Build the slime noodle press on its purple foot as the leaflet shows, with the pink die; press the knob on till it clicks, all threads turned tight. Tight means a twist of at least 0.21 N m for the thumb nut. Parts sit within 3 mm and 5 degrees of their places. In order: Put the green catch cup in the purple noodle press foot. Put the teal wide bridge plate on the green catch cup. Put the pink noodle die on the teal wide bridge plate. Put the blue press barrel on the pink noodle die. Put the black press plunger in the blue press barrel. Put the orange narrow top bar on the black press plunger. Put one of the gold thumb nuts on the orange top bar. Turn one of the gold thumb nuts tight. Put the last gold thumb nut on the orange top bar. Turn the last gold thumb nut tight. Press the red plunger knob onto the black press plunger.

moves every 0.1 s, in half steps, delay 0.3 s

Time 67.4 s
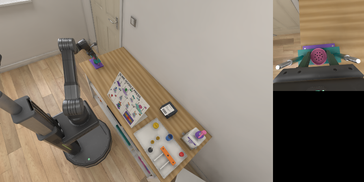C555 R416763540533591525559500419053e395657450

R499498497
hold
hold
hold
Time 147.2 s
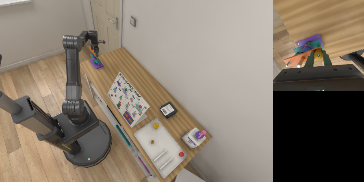C555 R423743526500600500526500403027e409646443

R502498494500612500500
R500498494500612500500
R500498494500614500500
R500498494500614500500
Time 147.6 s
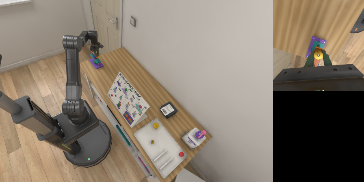C555 R423743526500600500445500417027e409646443

R500498494500612500500
R500498494499612502500
R500498494499614502500
R500498494500614500500
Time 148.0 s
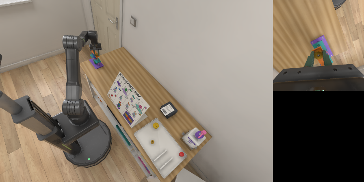C555 R423743527500600500400500497027e409646443

R500498494500612500500
R500498494499612502500
R500498494499614502500
R499498496500614500500
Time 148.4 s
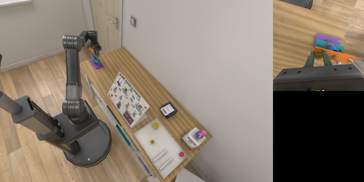C555 R423744527501600500424500565027e409646443

R499498496500612500500
R499498496500612500500
R499498496500614500500
R499498496502614501500
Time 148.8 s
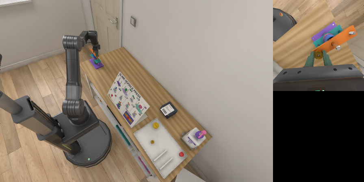C555 R423744526500600500498500600027e409646443

R499498496502612501500
R499498496500604500510
R499498496500566500500
R499498496500524500500
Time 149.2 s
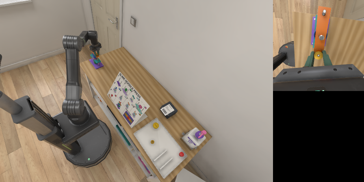C555 R423744526500600500580500560027e409646443

hold
hold
hold
hold
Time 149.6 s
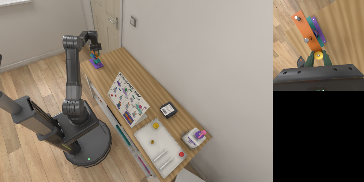C555 R423744526500600500597500524029e409646443

hold
R501498498502454501500
R501498498502408501500
R501498496500390500500
R499498497500388500500
